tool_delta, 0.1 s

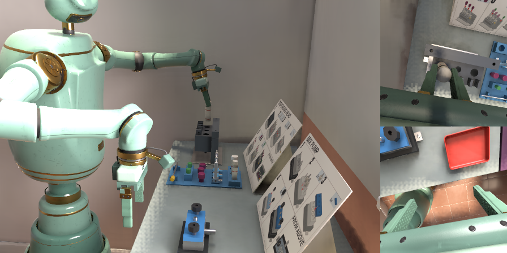R -125 450 824, 0 100 0, -8 0 -100, 110. L 91 392 1704, 31 95 -3, -9 0 -100, 24. Base. Camera 1404, 1 28 96, 100 -2 0

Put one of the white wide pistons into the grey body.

R500500500 L500500499500500500476 B500500500
